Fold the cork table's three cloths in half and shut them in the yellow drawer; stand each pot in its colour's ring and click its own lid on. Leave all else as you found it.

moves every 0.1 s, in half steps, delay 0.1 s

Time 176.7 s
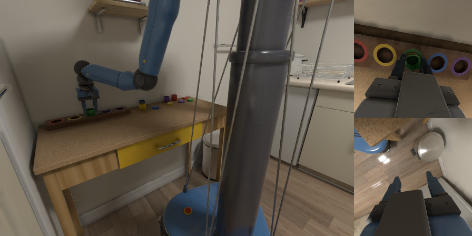C521 R601567526497599510471490595070e597527443 L382569464483596524582500557041e467522423

L500506500
hold
L500500500
hold
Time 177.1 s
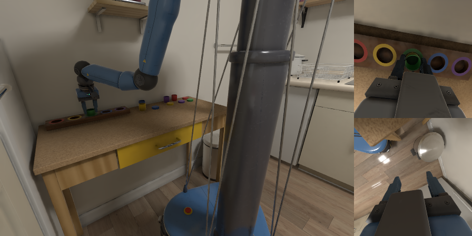C521 R602567526497599510471490595070e597527443 L382570464483596524582500557041e467522423

hold
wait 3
L500500500500500500515
hold
hold
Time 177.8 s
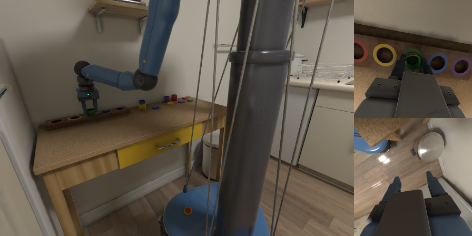C521 R601567526497599510471490595070e597527443 L382570464483596524582500557041e467522423

hold
hold
hold
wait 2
L504482501
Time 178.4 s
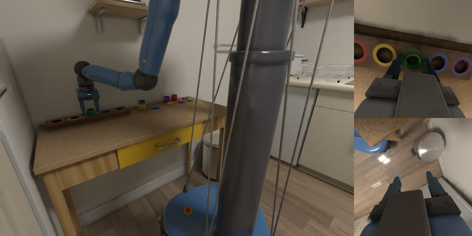C521 R601567526497599510471490595070e597527443 L382570464483596524582500557056e467522423

L510462503
L527454513
L549454524
L565468533
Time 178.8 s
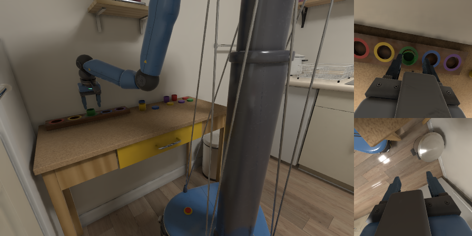C521 R601567526497599510471490595070e597527443 L387562466483596524582500557056e468522423

L576486538502500501503
L580498540
L580502540501500498500
L581502542
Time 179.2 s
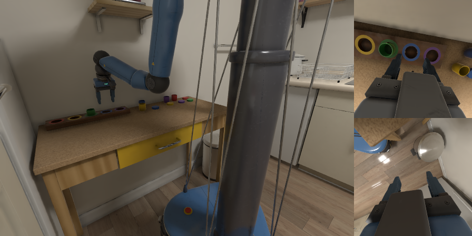C521 R602567526497599510471490595070e597527443 L403559474483595524582500557059e479525422

L581502542
L579502541
L581500542
L582500540
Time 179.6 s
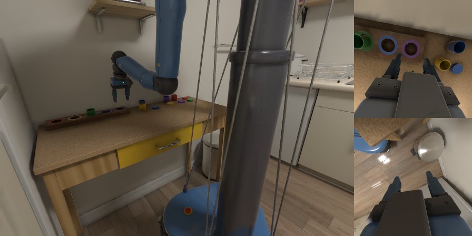C521 R601567526497599510471490595070e597527443 L421559484483596524582500557059e487526419

L580504540
L575512542
L567524542
L547538536
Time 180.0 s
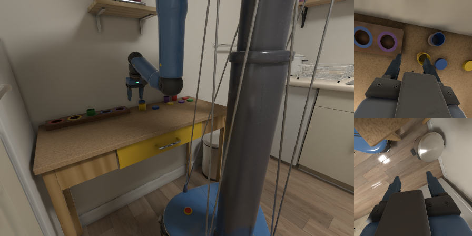C521 R602567526497599510471490595070e597527443 L439561493483596524582500557059e492527416

L530548526
L517544514
L507534504
L502520501
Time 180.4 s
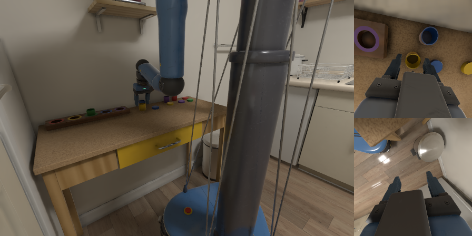C521 R601567526497599510471490595070e597527443 L445571498483596524582500557059e493527415

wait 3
L500500500500500500497
L500500500500500500497
hold
L500498500500500500497
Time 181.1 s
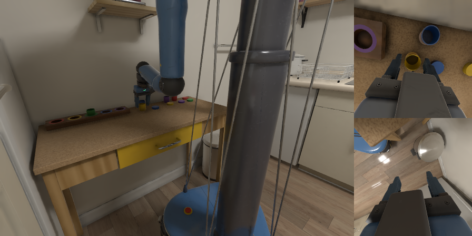C521 R601567526497599510471490595070e597527443 L445572498484596525582500557059e493527414

L500498500500500500497
hold
L500500500500500500497
hold
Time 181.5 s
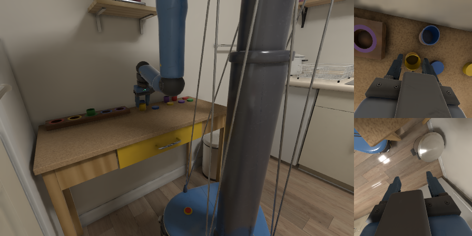C521 R601567526497599510471490595070e597527443 L445572498484596525582500557053e493527415

L500500500500500500497
hold
L500500500500500500497
hold
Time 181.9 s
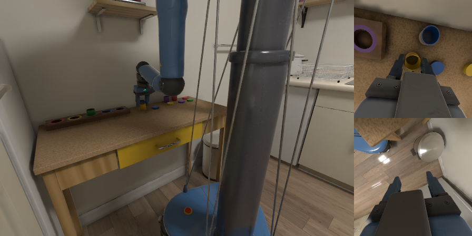C521 R601567526497599510471490595070e597527443 L445572498484596525582500557047e493527415

L500498500500500500497
hold
L500500500500500500497
hold
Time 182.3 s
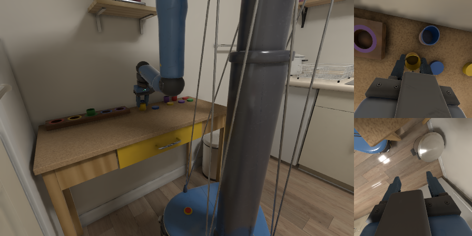C521 R601567526497599510471490595070e597527443 L445572498484596524582500557041e493527415

L501500498500500500497
L501498498500500500497
L500498500500500500497
L500500500500500500497
L500500500500500500497
L500490500500500500497
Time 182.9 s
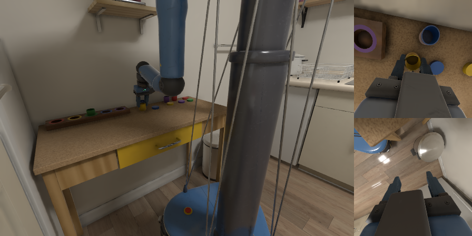C521 R601567526497599510471490595070e597527443 L445572498484596524582500557041e493527415

L501472498500500500497
L497452495500500500497
L490436493500500500497
L476436484500500500497
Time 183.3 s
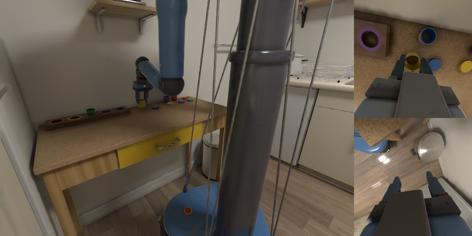C521 R601567526497599510471490595070e597527443 L444565497484596525582500557041e493527415

L456448474500500500497
L440466464500500500497
L431482460500500500497
L427492458499500502497
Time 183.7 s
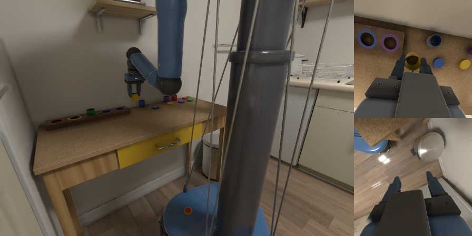C521 R602567526497599510471490595070e597527443 L434555491484595525582499557041e491526418

L427498458499500502497
L427500458500500500497
L427500458
L425500458497500501497
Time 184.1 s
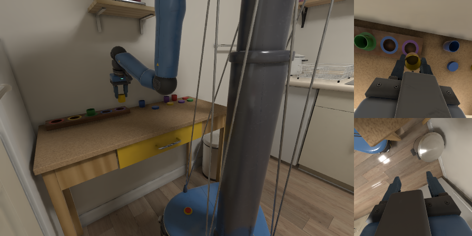C521 R602567526497599510471490595070e597527443 L417554482484595525583499556041e486526420

L425498460
L427498458500498500500
L427498458
L425498458
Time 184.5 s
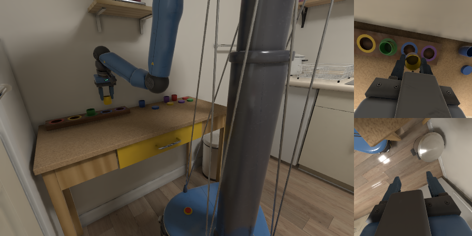C521 R601567526497599510471490595070e597527443 L401554472484595525582499557041e478525422

L425498458
L427500458
L427500458
L427500458
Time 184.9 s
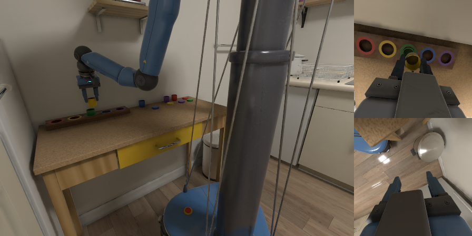C521 R601567526497599510471490595070e597527443 L384554463484595525582499557041e467522423

L429504459
L438516464
L453532471
L469538480
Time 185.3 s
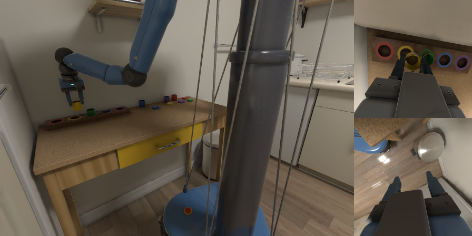C521 R601567526497599510471490595070e597527443 L370557455484595525582499557041e456518423

L485534489
L495522494
hold
hold
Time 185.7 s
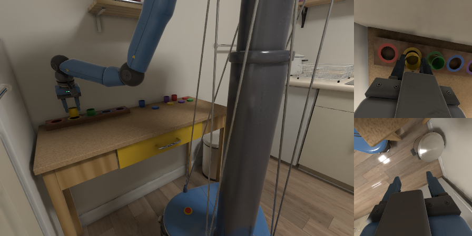C521 R601567526497599510471490595070e597527443 L367563452484595525582499557041e454517422

L500500500
hold
hold
L499502502
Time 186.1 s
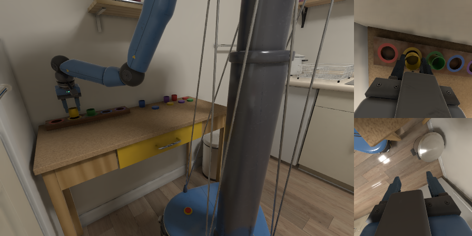C521 R601567526497599510471490595070e597527443 L367563452483595525582499557041e454517422

L499506502
L500510500
L500512500
L500510500
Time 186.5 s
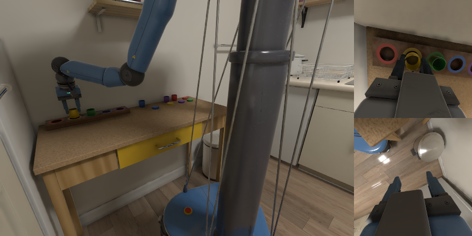C521 R601567526497599510471490595070e597527443 L366565453484595525582499557041e454517422

L500510500
L500510500
L500510500
L500508500
